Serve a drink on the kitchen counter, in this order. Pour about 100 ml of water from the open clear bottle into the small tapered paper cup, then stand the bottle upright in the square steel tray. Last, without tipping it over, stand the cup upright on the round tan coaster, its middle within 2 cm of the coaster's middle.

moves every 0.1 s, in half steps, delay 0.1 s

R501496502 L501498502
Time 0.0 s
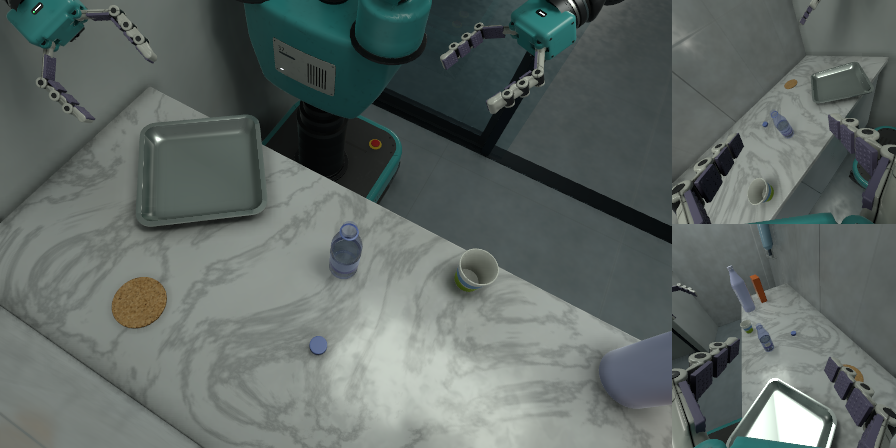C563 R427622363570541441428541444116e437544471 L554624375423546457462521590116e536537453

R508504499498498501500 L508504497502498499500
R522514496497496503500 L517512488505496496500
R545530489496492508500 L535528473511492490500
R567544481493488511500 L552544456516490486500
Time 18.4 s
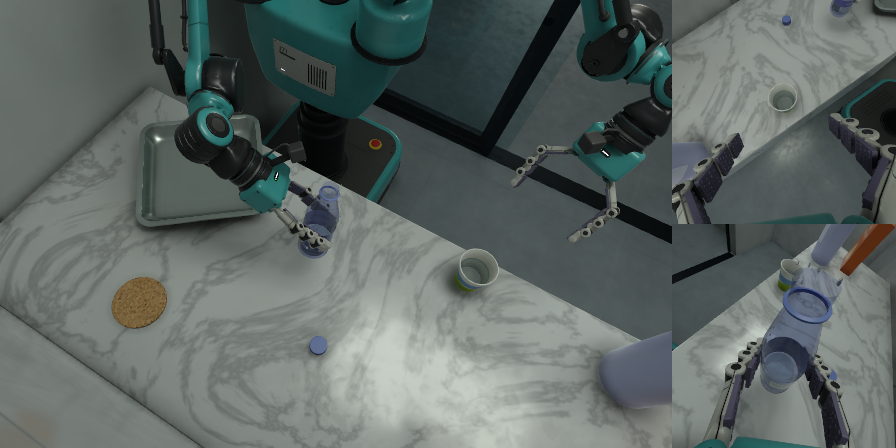C563 R497674340574565481487487402054e454569430 L594660341458585468440500580116e563548423

R391500581524496477500 L499498503
R389500581516496486500 L494508500
R387500584 L488518496500500500496
R387500582 L481534488
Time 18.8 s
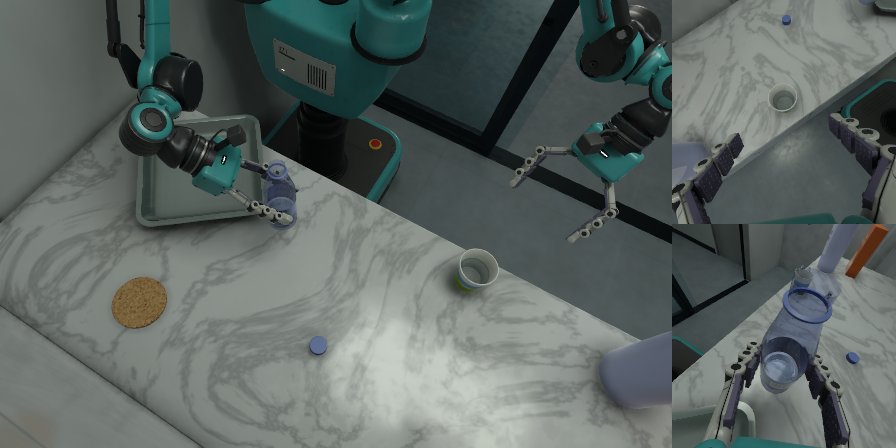C563 R479674353581558489487498401054e442570431 L593661341458585468440500580116e564549422

R387502582 L474548481500500500492
R389506581 L469562477
R390514579 L464570475
R399532574 L464568477500500500497
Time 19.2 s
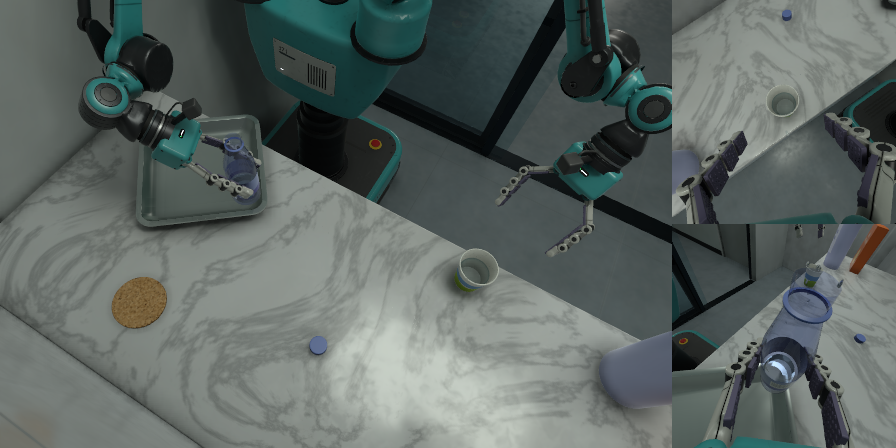C563 R460675366581558489487499401054e433567436 L588671337458585468440500580108e567553416

R414552564 L469560479500500500496
R440564546 L475546483
R462568530 L483534489
R482556515 L490518495
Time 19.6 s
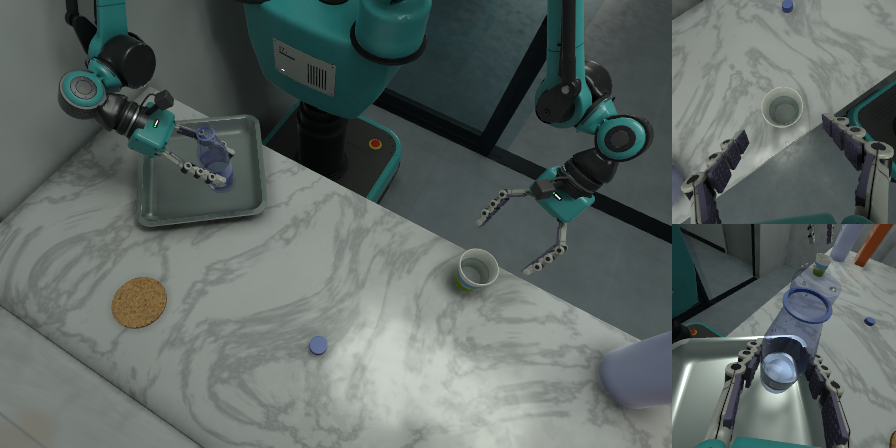C563 R448685375581558489488499401054e424573435 L584681333458585468440500580104e569558409

R492542507 L496506499
R497524503
R499510504501500502538
hold
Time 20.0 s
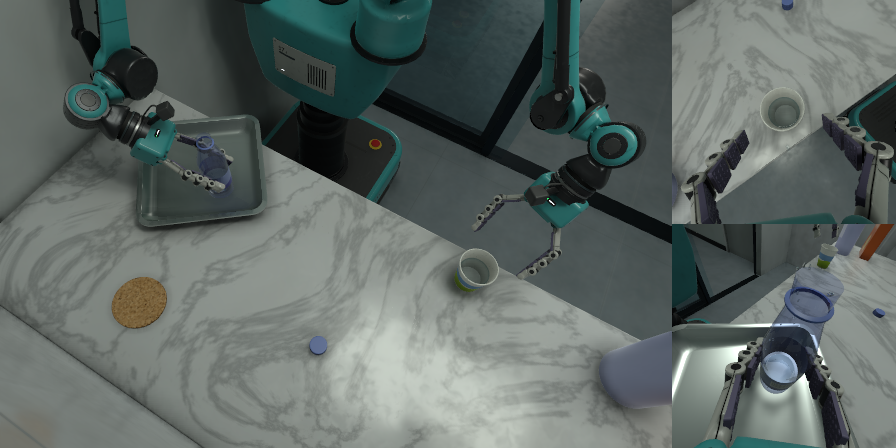C563 R447690375581558490488499401054e422577432 L583682333458585469440500580104e569558408

hold
L499496503
hold
hold
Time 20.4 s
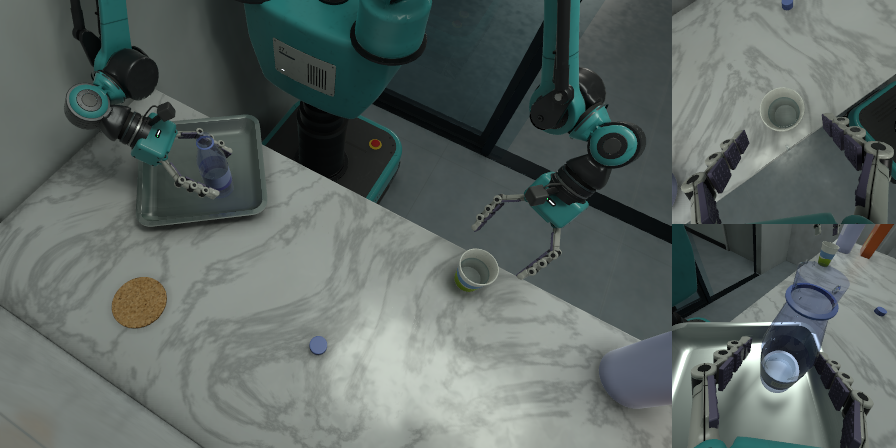C563 R447691375580559490488499401092e422577432 L583682333458585469440500580104e569558408

hold
hold
L493508498500500500497
L487524492500500500493
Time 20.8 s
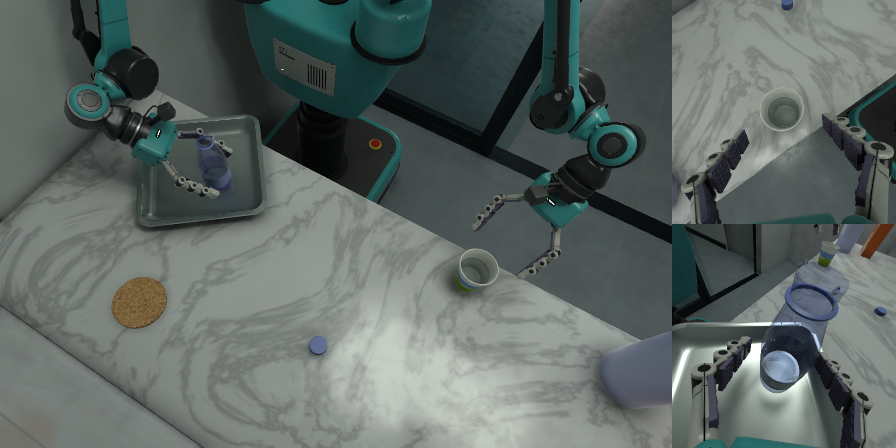C563 R447691375580559490488499401092e422577432 L583682333458585469440500580104e569558408

L475546483
L469560477499500498490
L464566477
L467560478
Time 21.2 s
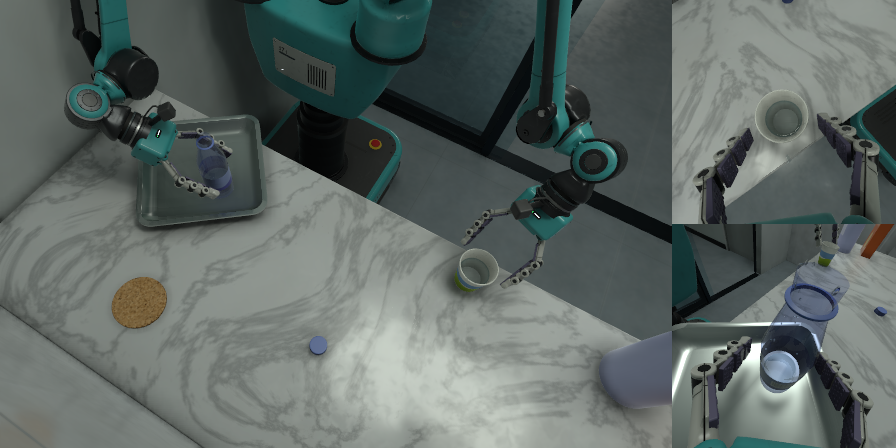C563 R447691375580559490488499401092e422577432 L578692329458585468440500580094e570564401

L473550484
L481536488
L487520494
hold
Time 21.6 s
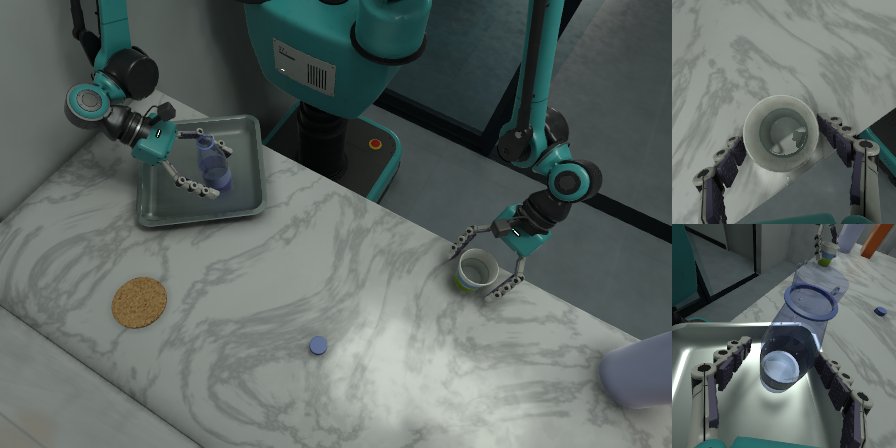C563 R447691375580559490488499401092e422577432 L574700326458585468440500580094e571570396

hold
L501496502500500500463
hold
hold
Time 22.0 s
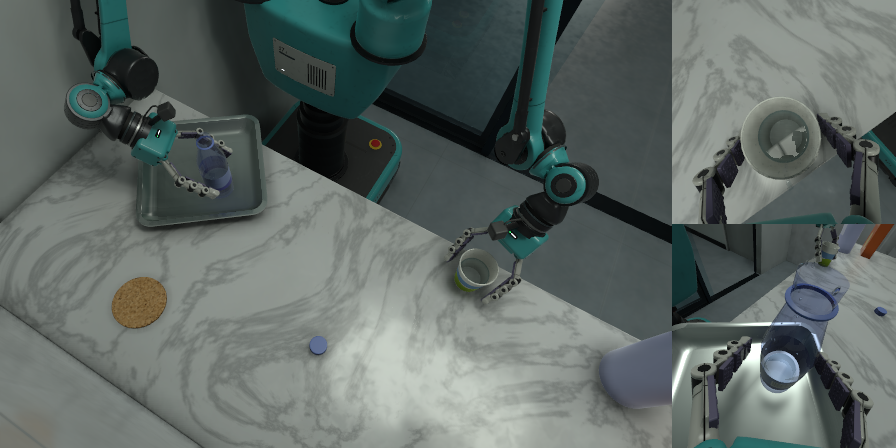C563 R447691375580559490488499401092e422577432 L574700326458585469440500580087e571570396

hold
hold
hold
R498494501500500500507
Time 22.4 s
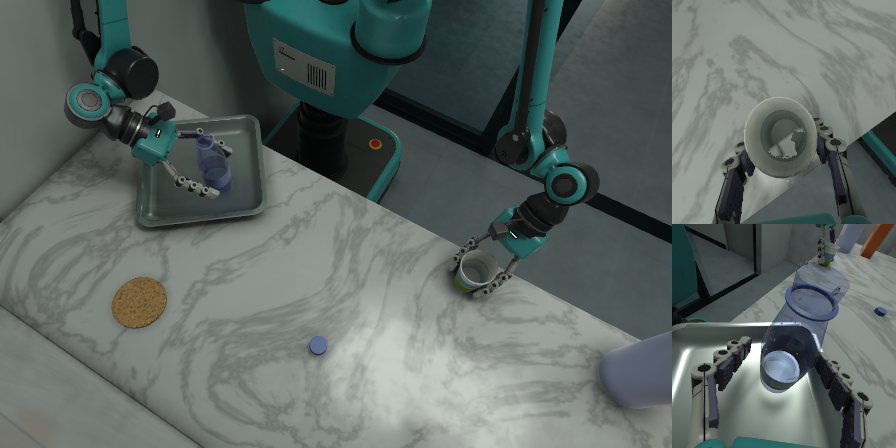C563 R447691375580559490488499401092e422577432 L574700326458585469440500580057e571570396

R492482503501500504500
R484466503501500508522
R475440507502500516500
R467418507504500522507
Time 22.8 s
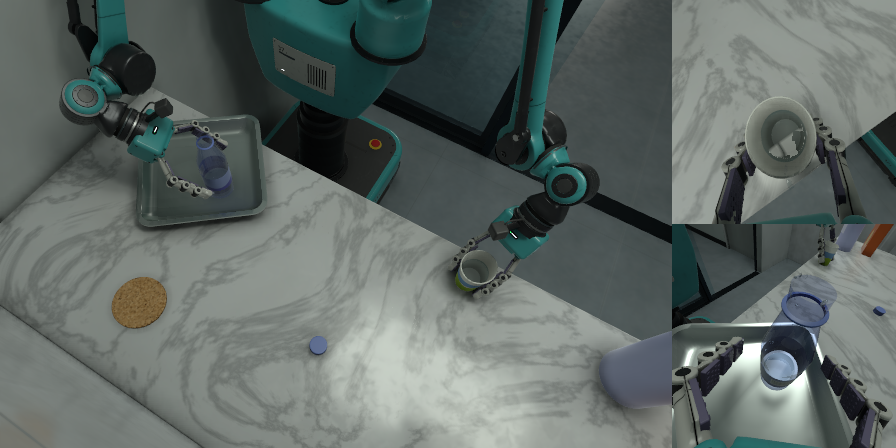C563 R445686375578562490488499401114e424572436 L574700326458585469440500580057e571570396

R458398508503500527500
R454390508504500528500
R450386509502502531500
R452384508505502532500
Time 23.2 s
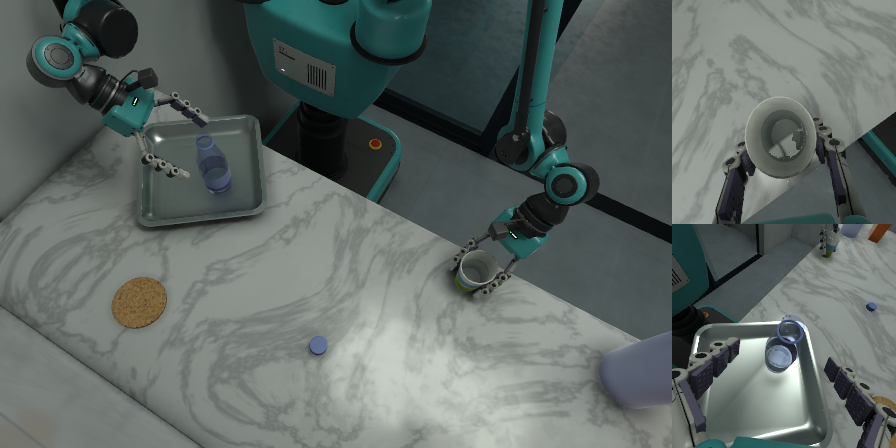C563 R438669376567574492488500401116e431557449 L574700326458585469440500580057e571570396

R455388510504502530500 L499496503
R458398508504500528500
R465418508502500523500
R474440505502500516500
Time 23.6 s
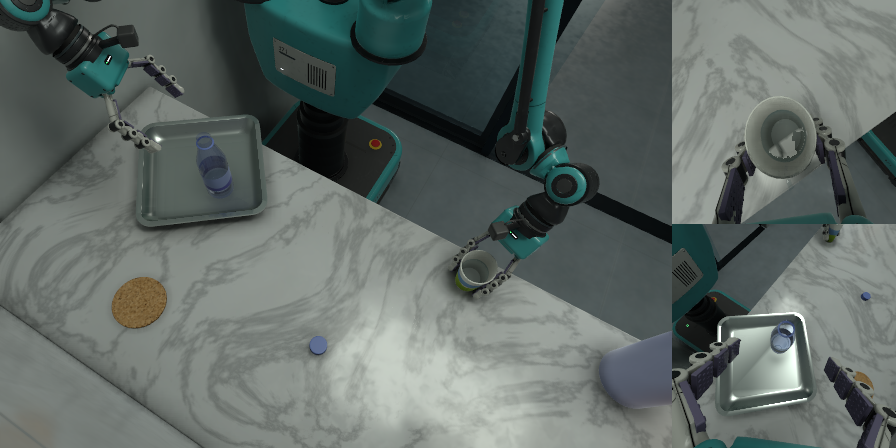C563 R431652378553585494488500401116e438547462 L574700326458585469440500580057e571570395

R484464503
hold
hold
hold
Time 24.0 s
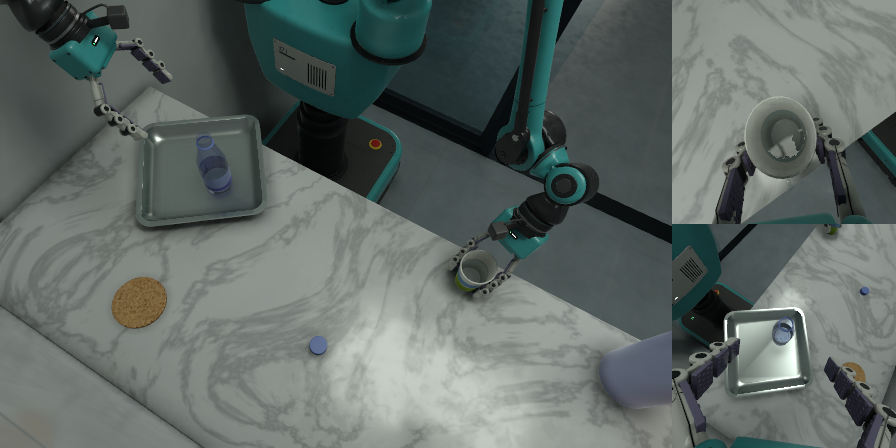C563 R429647378550587494487500401116e439546464 L574700326458585469440500580057e571570395

hold
hold
hold
hold
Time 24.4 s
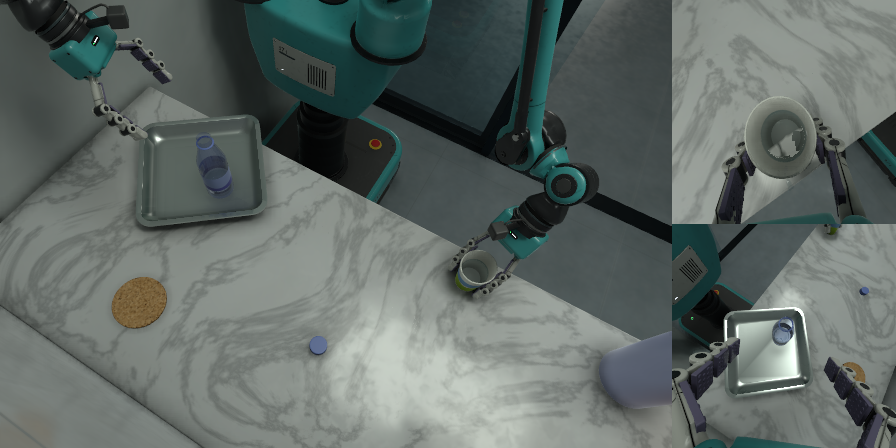C563 R429647378550586494487500401116e439546464 L574700326458585469440500580057e571570396

hold
L501486502
L501476502
L499462503
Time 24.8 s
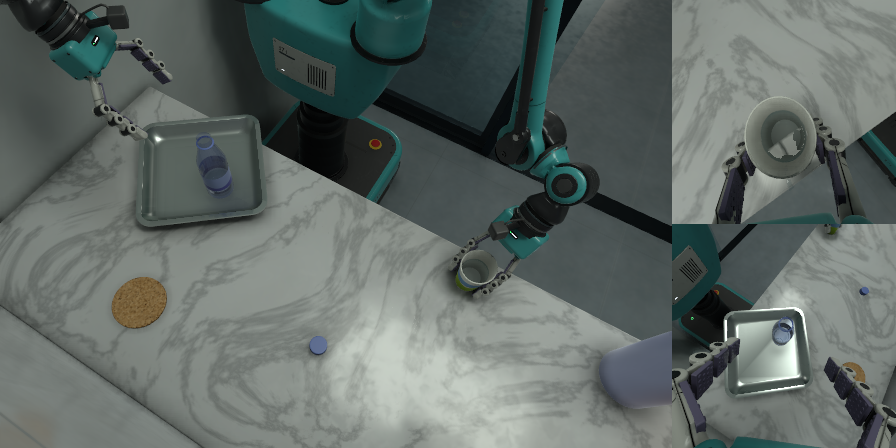C563 R429647378550586494487500401116e439546464 L574699326458585469440500580057e570569396

L499456503
R499498503 L499456503
L499464503
L501476502
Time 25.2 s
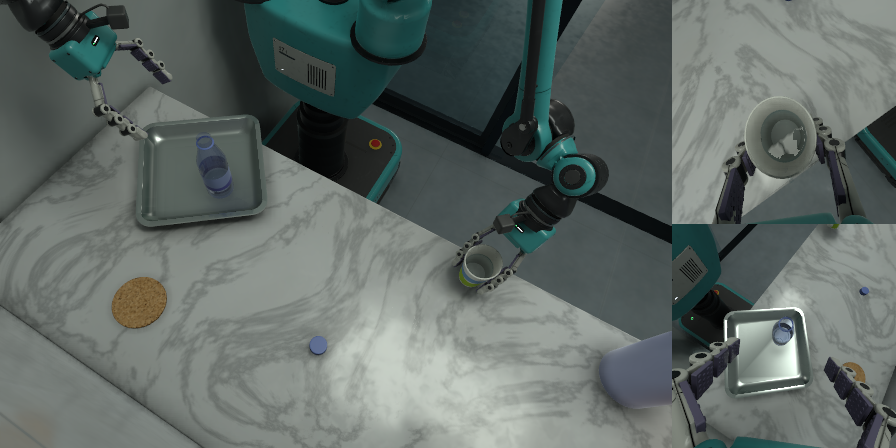C563 R429648378550586494487500401116e439546464 L574693326458585469440500580057e568565399

hold
hold
hold
hold
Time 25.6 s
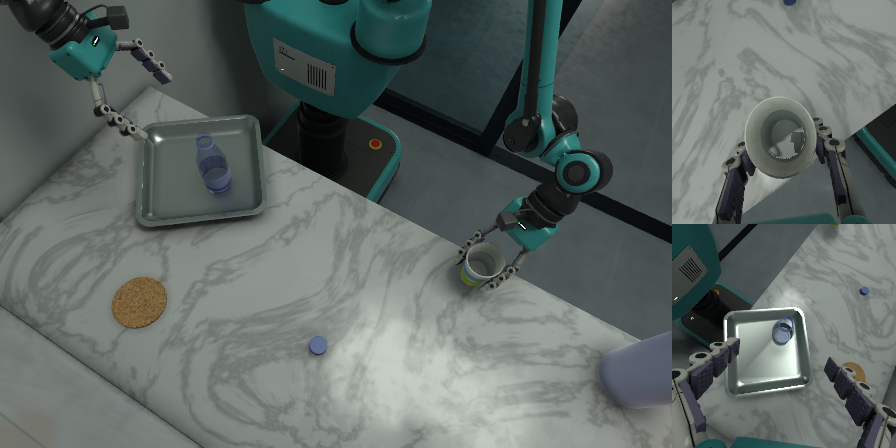C563 R429648378550586494487500401116e439546464 L574692326458585469440500580057e568564400

L485494501
L468494499500502500500
L446496496
L427496496500502500500
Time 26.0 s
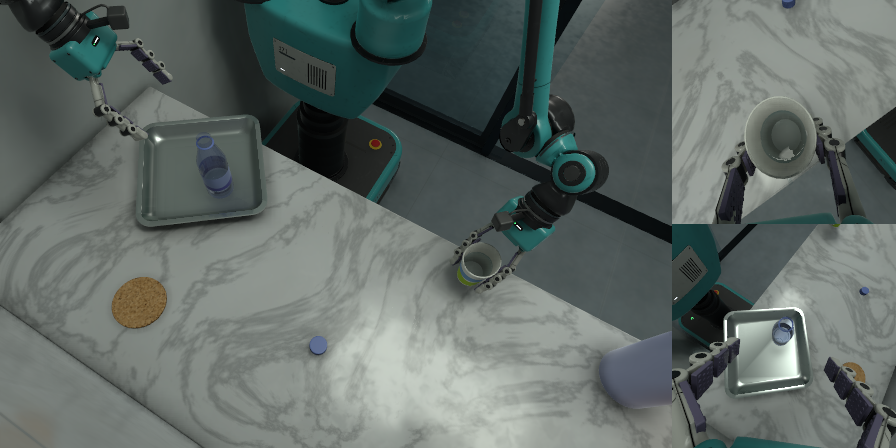C563 R429648378550586494487500401116e439546464 L570692325458585469441500580057e566564400

L405496495500502500500
L387494493500504500500
L376494491498506501500
L367496489498506501500
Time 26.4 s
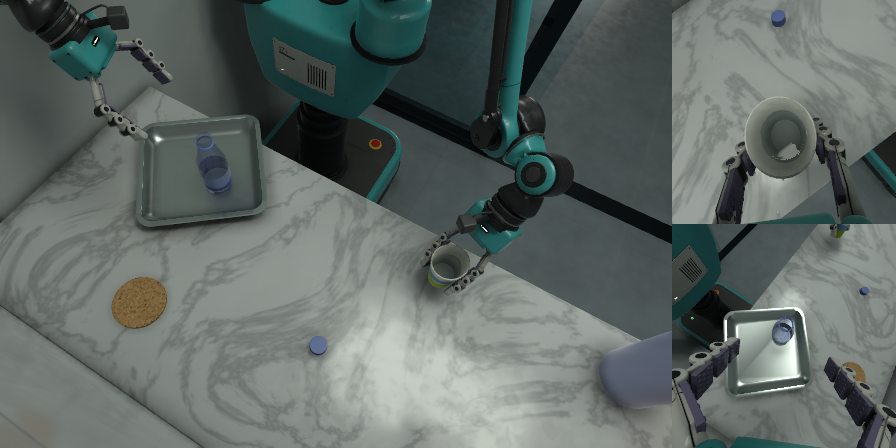C563 R429648378550586494487500401116e439546464 L553692324458586470442500582057e558562398

L364496488499506503500
L363496489501506502500
L363494491501506502500
L365494490500508500500
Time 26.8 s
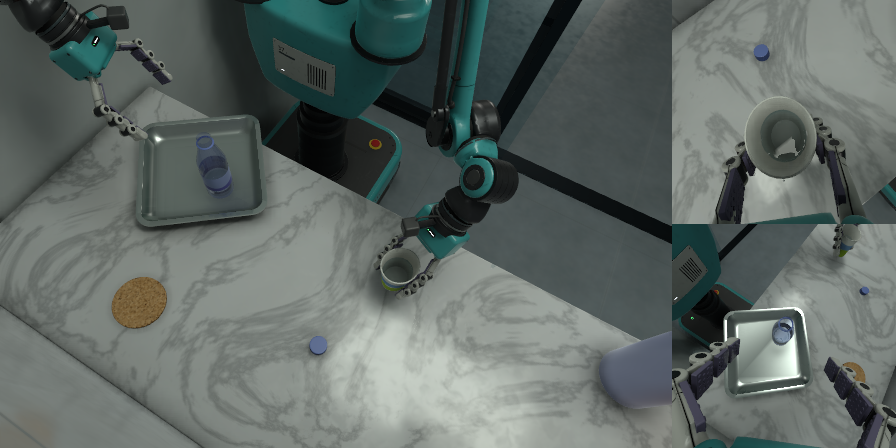C563 R429648378550586494487500401116e439546464 L529692321457585471445500584057e546561395

L365494490498508501500
L364494488498508501500
L363496489499506503500
L363496489501506502500
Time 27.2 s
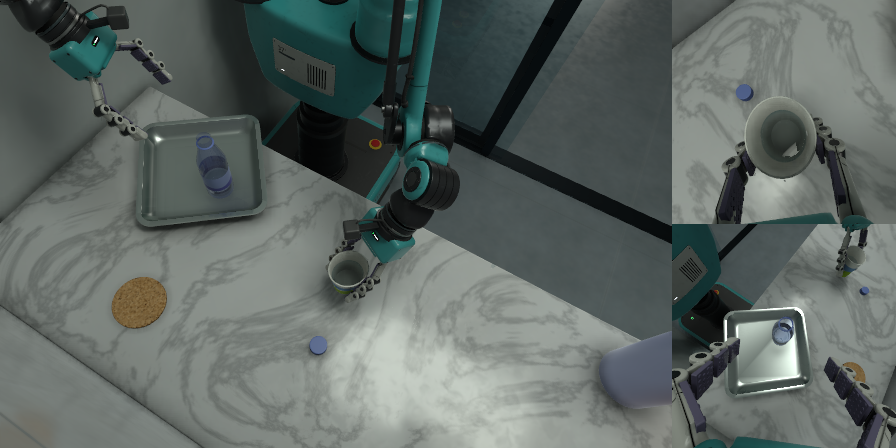C563 R429648378550586494487500401116e439546464 L509692320456585473448500586057e538561394

L363496489501508502500
L363494489500508500500
L364494488498508501500
L365496490498506501500
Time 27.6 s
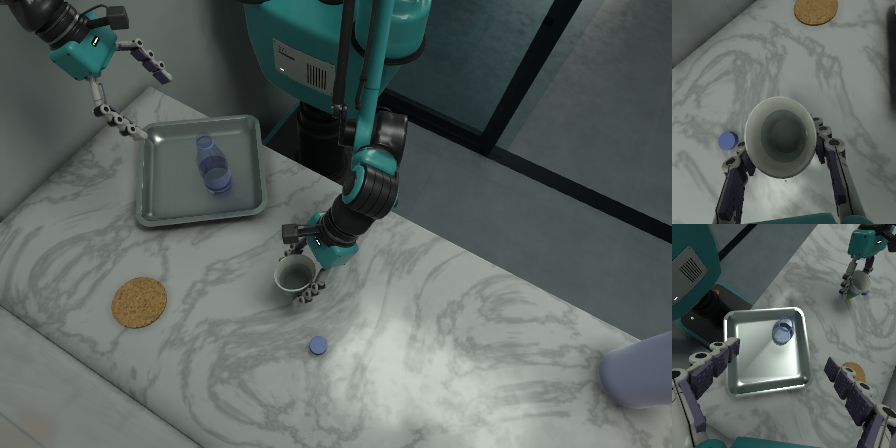C563 R429648378550586494487500401116e440546464 L483692317455586475452500588057e523563393

L364496488499506503500
L364496488
L364494488498504501500
L363494489498504501500
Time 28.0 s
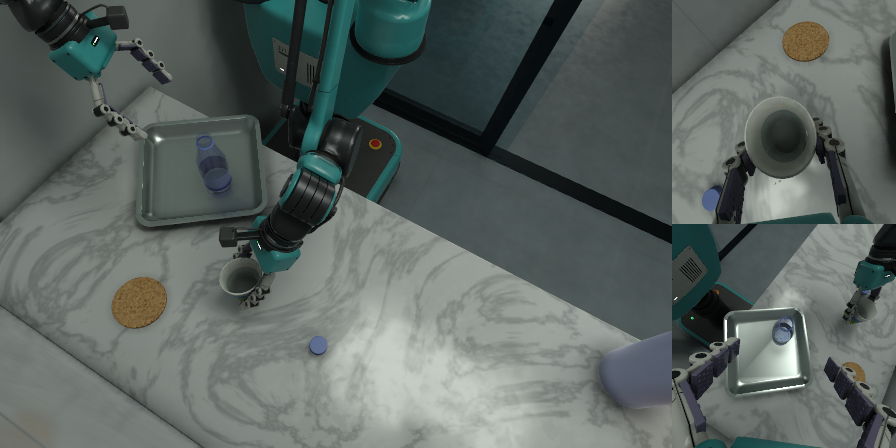C563 R428648378550586494487500401116e440546464 L463692315454585476455500589057e515565393

L364494488498504501500
L364496488
L367496489
L369496489
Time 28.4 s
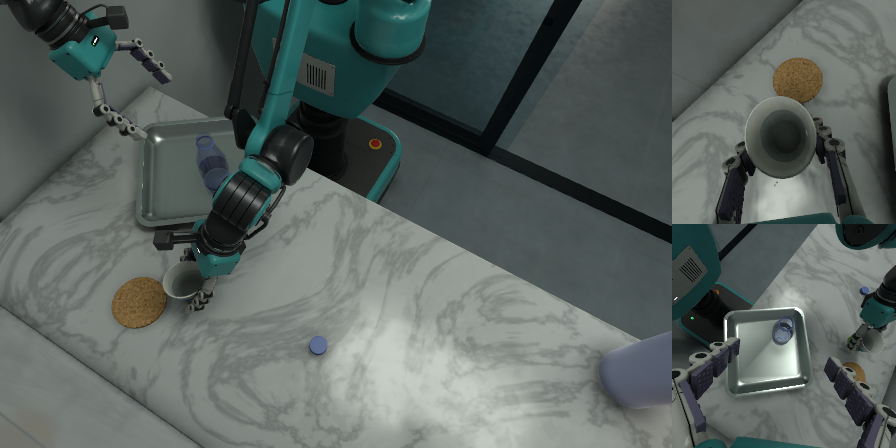C563 R428648378550586494487500401116e440546464 L437692312453585477456500590057e502571393

L380500489
L396506492
L426518494
L454530497
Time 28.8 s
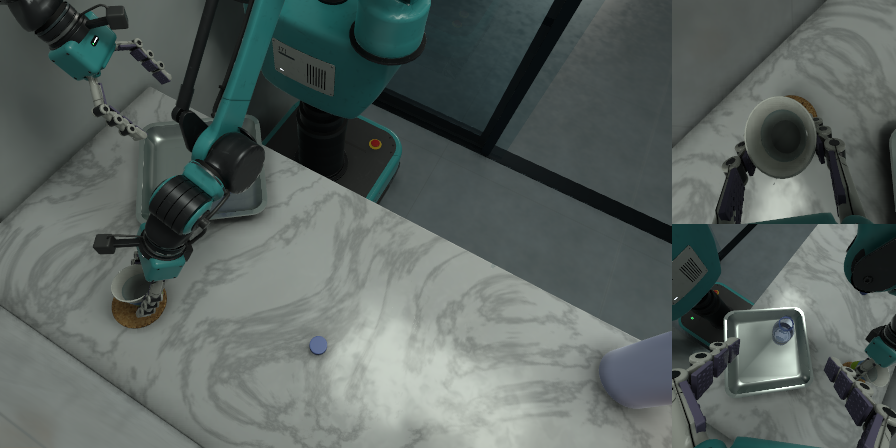C563 R428648378550586494487500401116e440546464 L418693311453585477457500590057e493578393

L480532498
L494528500
L500516500
hold
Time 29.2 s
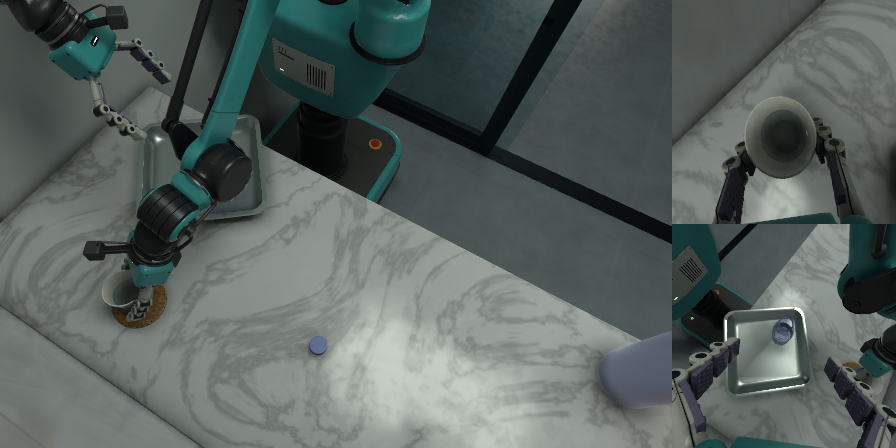C563 R428648378550586494487500401116e440546465 L415699310453585477456501590057e491582391

hold
hold
hold
L501498502500500500540
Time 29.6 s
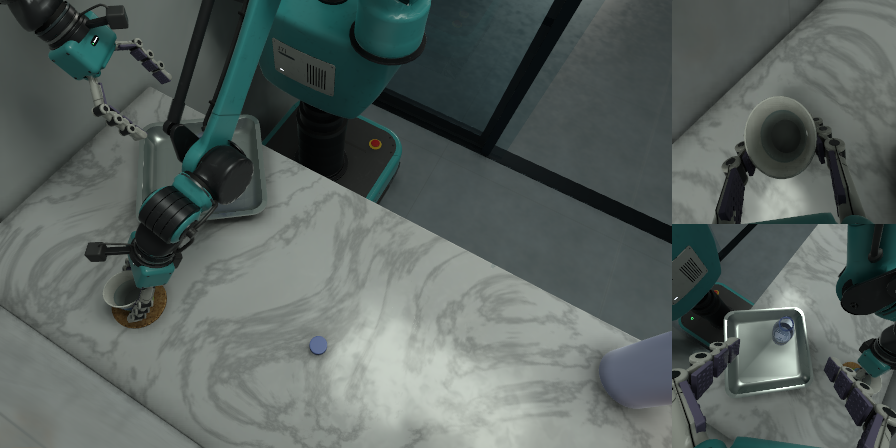C563 R428648378550586494487500401116e440546464 L415699310453585477456500590057e491583391

hold
hold
hold
hold
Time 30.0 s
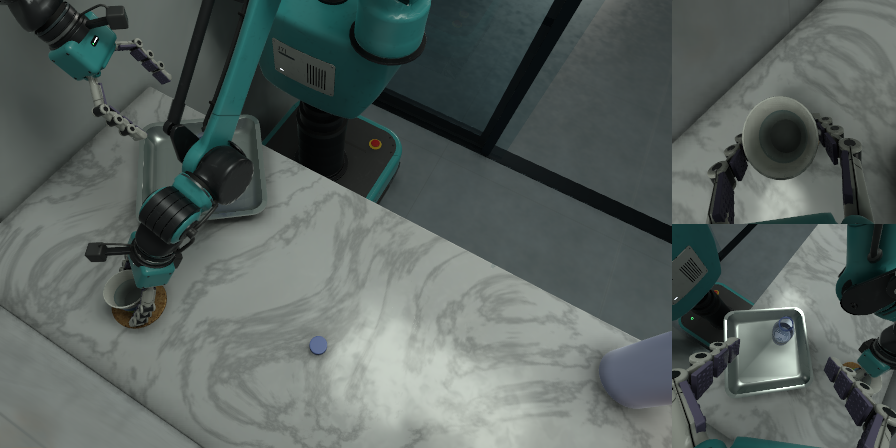C563 R428648378550586494487500401116e440546464 L415699310453585477456500590098e490583391

hold
L503494501500500500503
L508482504
L518466509500500500504
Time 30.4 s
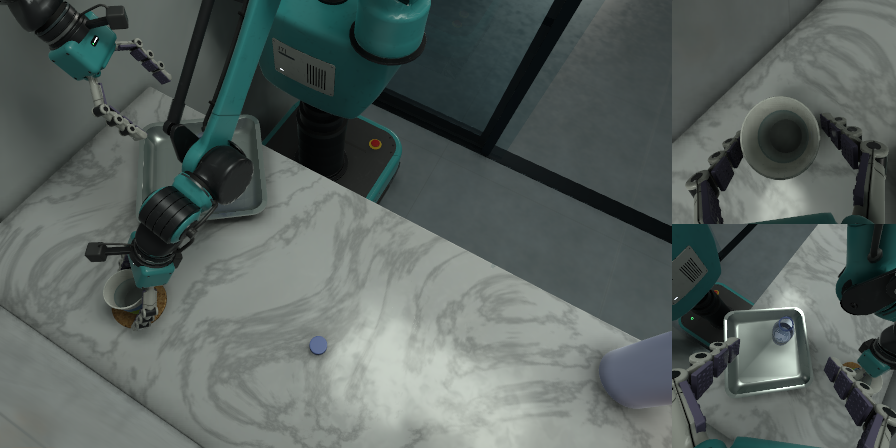C563 R428648378550586494487500401116e440546464 L415699311453585477456500590100e491582391

L531444515
L541424521500502500505
L552406526
L556398527500500500504
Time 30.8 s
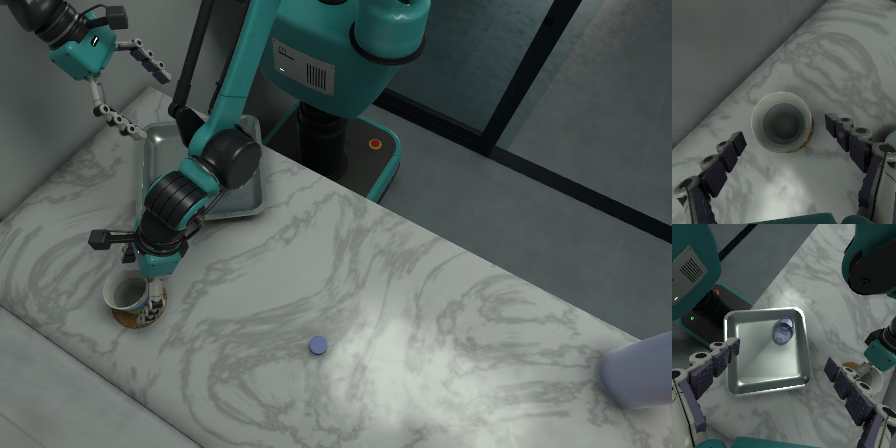C563 R428648378550586494487500401116e440546464 L421688313453585477457500590110e496572395

L556398527
L550406527
L540424522
L529444515
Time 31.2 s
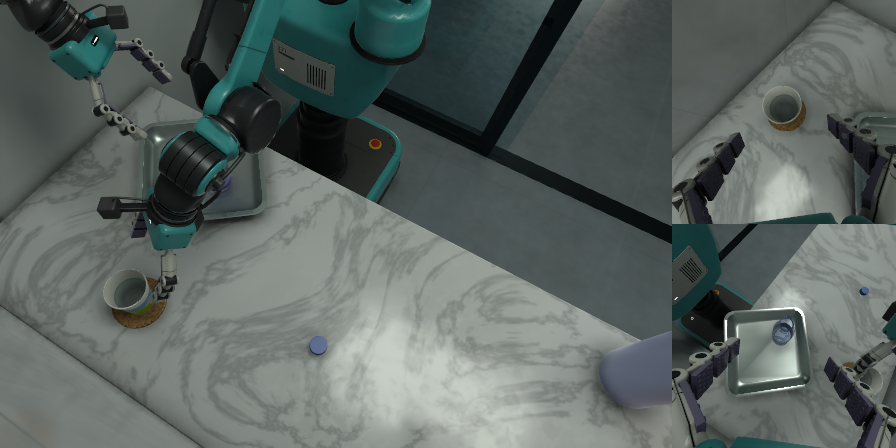C563 R428648378550586494487500401116e439546464 L430672318453585477457500590114e504560404

L517468507
L508484504
hold
hold
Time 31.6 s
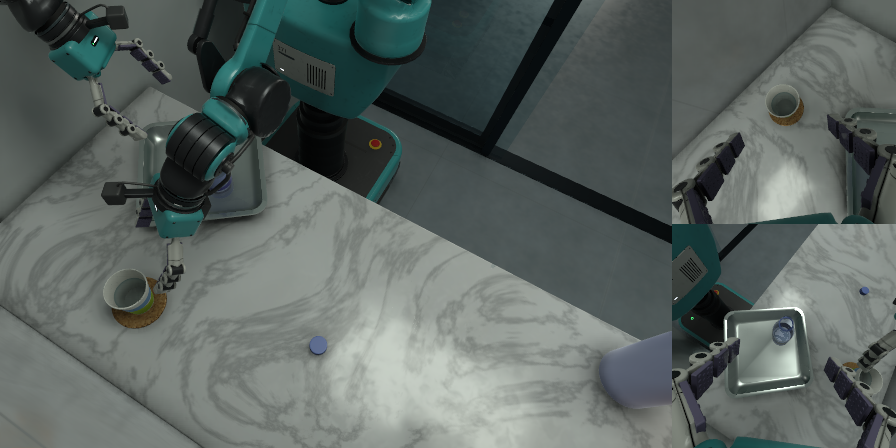C563 R428648378550586494487500401116e439546464 L432668319453585477457500590114e506557406

hold
hold
hold
hold
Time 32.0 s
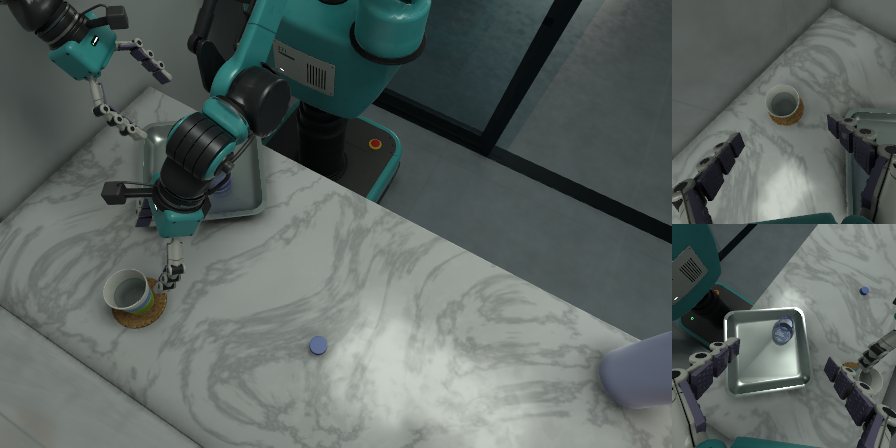C563 R428648378550586494487500401116e440546464 L432668319453585477457500590114e506557406

hold
hold
hold
hold
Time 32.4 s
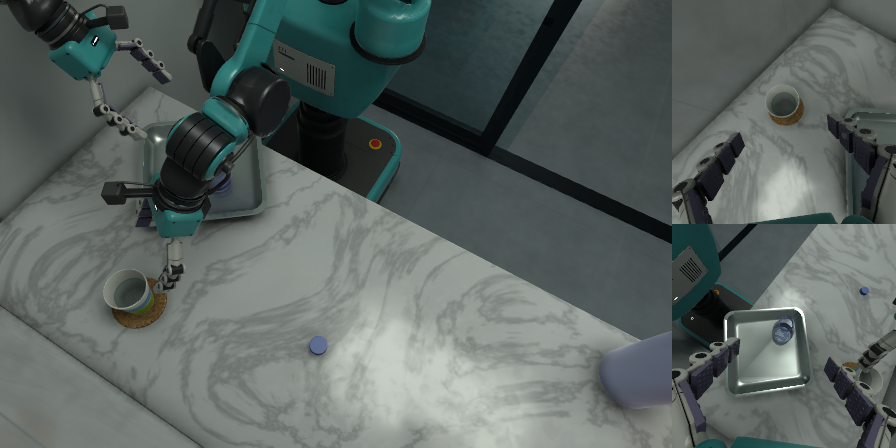C563 R428648378550586494487500401116e440546464 L432668319453585477457500590114e506557406

hold
hold
hold
hold
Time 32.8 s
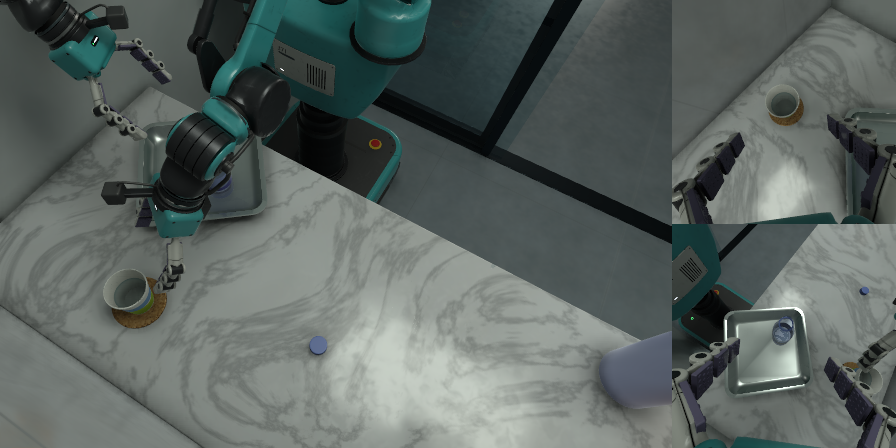C563 R428648378550586494487500401116e440546464 L432668319453585477457500590114e506557406

hold
hold
hold
hold
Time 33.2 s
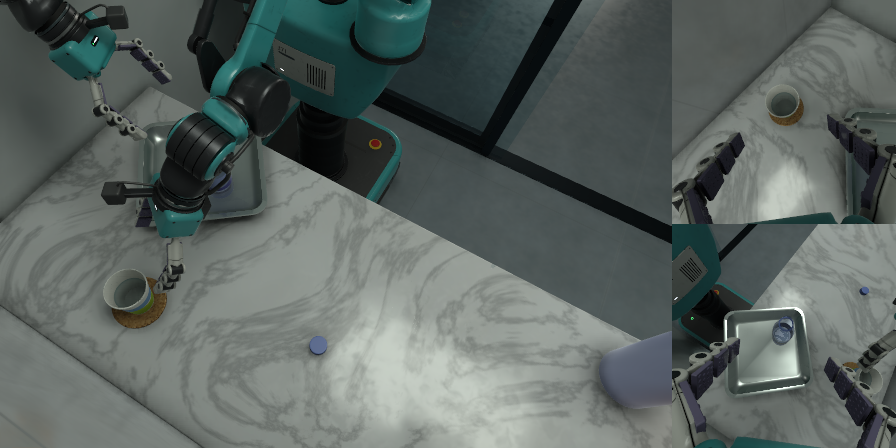C563 R428648378550586494487500401116e440546464 L432668319453585477457500590114e506557406

done
